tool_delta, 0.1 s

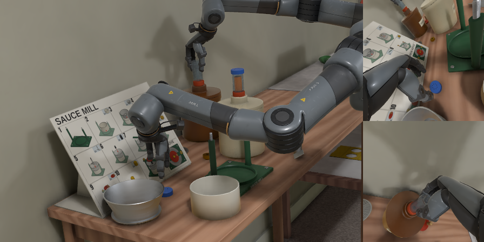R 20 399 1951, 1 100 -2, -53 2 85, 27, tips 16 22 123, 25 67 125, 6 63 124, -14 42 56. L -107 578 1461, 0 100 0, -5 0 -100, 57, tips 17 -10 124, 27 -83 125, 6 -84 124, -13 -40 67. Camera 660, -3 29 96, 100 9 0

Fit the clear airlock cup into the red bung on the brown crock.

R500500500500500500485t503525493i499486496m500489495r500500500 L500500500500500500501t500500500i500500500m500500500r500500499
